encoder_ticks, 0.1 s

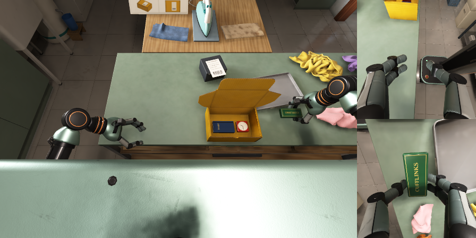R joints -6 58 94 56 -80 4, 423 -519 966, 11 -1 -99, 99 0 11, 36, tips 0 -26 145, 12 27 146, -12 27 146. L joints -20 27 120 69 -85 15, 314 157 978, 1 -71 -70, -100 -2 0, 40, tips 0 29 146, 12 -28 147, -12 -28 147. Torso joints 861. Base. Head 0 66. Camera 110 -2 1600, 41 0 -91, 0 -100 0
1981,2703,3117,2686,1138,2090,36,0,-26,145,12,27,146,-12,27,146,1819,2358,3411,2838,1083,2218,40,0,29,146,12,-28,147,-12,-28,147,861,0,0,2048,2049,2798

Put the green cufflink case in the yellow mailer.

1892,2741,3251,2695,1158,2210,21,0,-8,139,12,12,142,-12,12,142,1820,2358,3410,2837,1083,2218,40,0,30,145,12,-28,147,-12,-28,146,861,0,0,2048,2051,2798
